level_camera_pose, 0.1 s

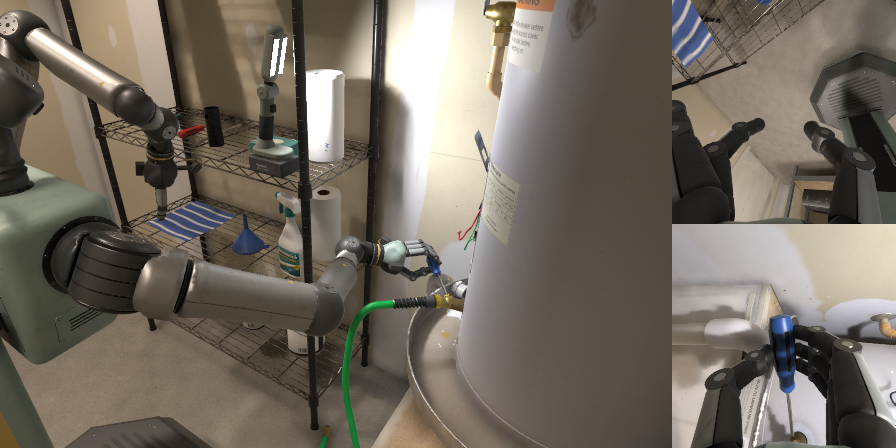R 259 670 997, 97 24 10, 24 -97 8, 18, tips 0 -19 144, 23 16 146, 0 17 146, -23 18 146. L -448 489 991, -26 95 18, 35 27 -90, 45, tips 0 33 145, 23 -103 129, 0 -30 146, -23 -101 131. Camera 1355, 0 48 88, 100 0 0
R565667499597524510524403508018t500500500i500500500m500500500r500500500 L388622498474595518535527410045t500500500i500500500m500500500r500500500

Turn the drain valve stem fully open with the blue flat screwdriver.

R565667497592539507539408508003t500529485i500485494m500484494r500483493 L388622498474595519535527410045i500500501r500497498
